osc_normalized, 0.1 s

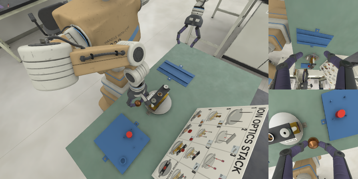R 355 -230 109, 0 -1 -100, -42 -91 1, 28, tips 0 -23 146, 0 22 146. L 387 232 171, 7 -50 -87, 99 15 0, 60, tips 0 39 146, 0 -38 146. Base. Camera 519 -442 663, -34 41 -85, 81 58 -5

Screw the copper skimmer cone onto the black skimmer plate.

[0.026, 0.073, 0.030, 0.007, -0.002, 0.305, 0.78, 0.000, 0.000, 0.000, 0.000, 0.000, 0.000, 0.000, 0.000, 0.000, 0.000, 0.000, 0.000, 0.04, 0.000, 0.000, 0.000, 0.000, 0.000, 0.000, 0.000, 0.000, 0.000]
